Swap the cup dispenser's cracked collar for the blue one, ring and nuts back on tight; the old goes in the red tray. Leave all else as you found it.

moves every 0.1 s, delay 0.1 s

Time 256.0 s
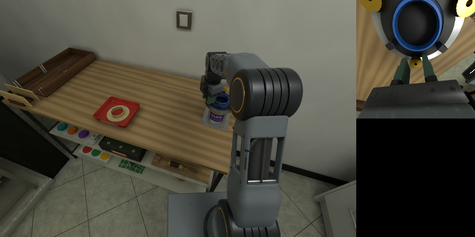C550 R534630385500600500533500405027e537550305 E498550

R500500500500560501500
R500500500500561501500
R500500500500561501500
R500500500501560502500
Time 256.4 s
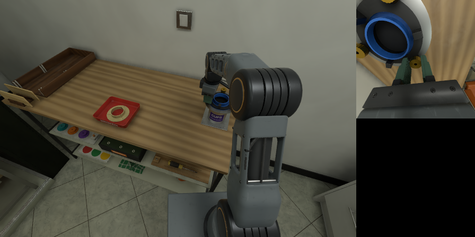C550 R534630385500600500458500409025e537550306 E498550

R500500500501560502500
R500500500500560502500
R500500500500561502500
R500500500500561502500
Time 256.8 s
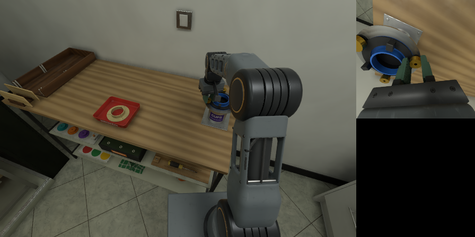C550 R534630385501600500401501486025e537550306 E498550

R500500500501560502500
R500500500501560502500
R500500500501559502500
R500500500500488500500
